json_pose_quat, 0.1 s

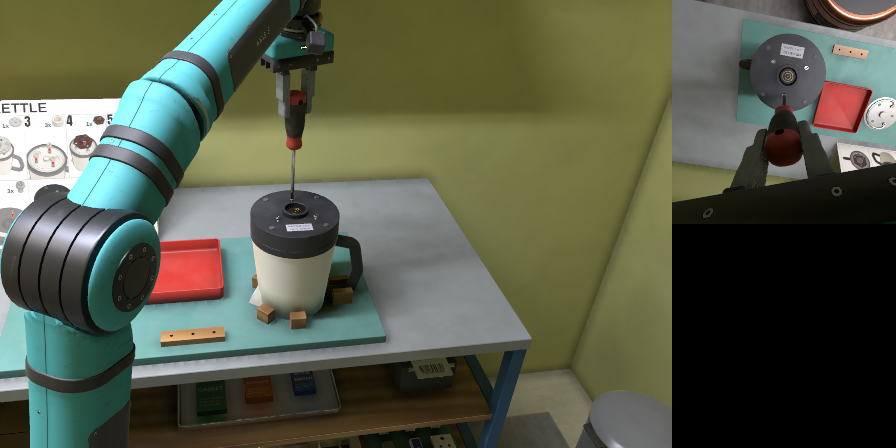R 421 -528 393, 0 -1 -100, 1 100 -1, 31. Base. Camera -412 10 811, 67 -51 -54, -57 -82 7
{"arm": {"position": [0.421, -0.528, 0.393], "rotation": [0.002, -0.004, -1.000, 0.004], "gripper": 0.031}, "base": [0.000, 0.000, 0.000]}

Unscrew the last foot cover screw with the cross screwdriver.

{"arm": {"position": [0.421, -0.529, 0.392], "rotation": [-0.001, 0.292, -0.956, 0.000], "gripper": 0.022}}
